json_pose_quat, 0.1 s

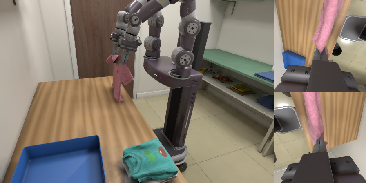R 375 -99 1053, 26 1 -97, 97 -1 26, 3. L 379 97 1053, 26 -2 -97, -97 1 -26, 6. Base. Camera 649 942 1326, -35 -82 -45, -93 37 5
{"right": {"position": [0.375, -0.099, 1.053], "rotation": [0.088, 0.703, 0.700, 0.095], "gripper": 0.003}, "left": {"position": [0.379, 0.097, 1.053], "rotation": [0.087, -0.697, 0.705, -0.100], "gripper": 0.006}, "base": [0.000, 0.000, 0.000]}

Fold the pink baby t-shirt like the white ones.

{"right": {"position": [0.392, -0.099, 1.035], "rotation": [0.076, 0.704, 0.701, 0.088]}, "left": {"position": [0.396, 0.096, 1.035], "rotation": [0.079, -0.698, 0.706, -0.089], "gripper": 0.005}}
